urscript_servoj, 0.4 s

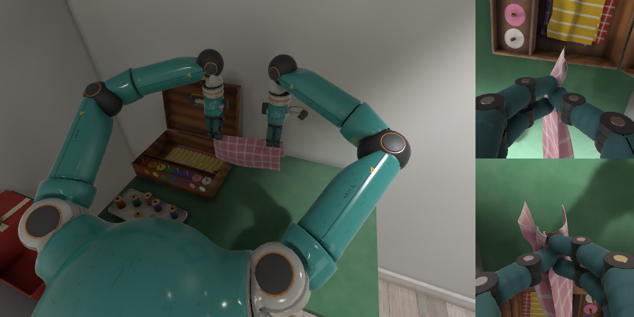R joints 134 67 -73 93 -70 104 62, 524 -171 1002, 2 1 -100, -100 5 -2, 0, tips 0 -7 142, 12 3 144, -12 5 144. L joints 141 44 -78 80 -69 100 65, 524 18 1005, 2 0 -100, 100 -6 2, 0, tips 0 3 145, 12 -6 146, -12 -8 147. Torso joints 335. Base. Camera -76 -214 1479, 71 20 -68, 24 -97 -3
servoj([2.3321, 1.1748, -1.2734, 1.6248, -1.2272, 1.8068, 1.0751]) # right
rq_move(255) # right
set_thumb([0.000, -0.007, 0.142]) # right
set_index([0.012, 0.003, 0.144]) # right
set_middle([-0.012, 0.005, 0.144]) # right
servoj([2.4599, 0.7744, -1.3589, 1.3979, -1.2062, 1.7466, 1.1400]) # left
rq_move(255) # left
set_thumb([0.000, 0.003, 0.145]) # left
set_index([0.012, -0.006, 0.146]) # left
set_middle([-0.012, -0.008, 0.147]) # left
set_torso([0.335])
set_base([0.000, 0.000, 0.0000])

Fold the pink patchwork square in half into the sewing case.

servoj([2.3735, 0.9853, -1.2897, 1.4892, -1.2428, 1.8094, 1.2187]) # right
set_thumb([0.000, 0.012, 0.131]) # right
set_index([0.012, -0.013, 0.136]) # right
set_middle([-0.012, -0.008, 0.137]) # right
servoj([2.4197, 0.9050, -1.3431, 1.4113, -1.2309, 1.7839, 0.9400]) # left
set_thumb([0.000, -0.024, 0.128]) # left
set_index([0.012, 0.015, 0.135]) # left
set_middle([-0.012, 0.014, 0.135]) # left
set_base([0.000, 0.000, -0.0002])
